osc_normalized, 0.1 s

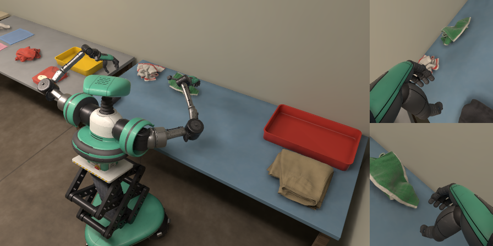R 710 -127 129, 25 3 -97, 96 13 26, 50, tips 15 15 124, 21 79 125, 4 80 126, -13 79 122, -28 82 109. L 519 378 217, 9 -4 -100, -91 40 -10, 50, tips 15 -14 124, 21 -79 125, 4 -80 125, -13 -80 122, -28 -82 109. Base. Camera -620 -976 1296, 60 41 -68, 54 -84 -3

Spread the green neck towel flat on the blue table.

[0.000, 0.000, 0.000, 0.000, 0.000, 0.000, -0.04, 0.000, 0.000, 0.000, 0.000, 0.000, 0.000, 0.000, 0.000, 0.000, 0.000, 0.000, 0.000, 0.000, 0.000, 0.000, 0.022, 0.073, -0.071, -0.012, -0.003, 0.084, -0.05, 0.000, 0.000, 0.000, 0.000, 0.000, 0.000, 0.000, 0.000, 0.000, 0.000, 0.000, 0.000, 0.000, 0.000, 0.000, 0.000, 0.000, 0.000]
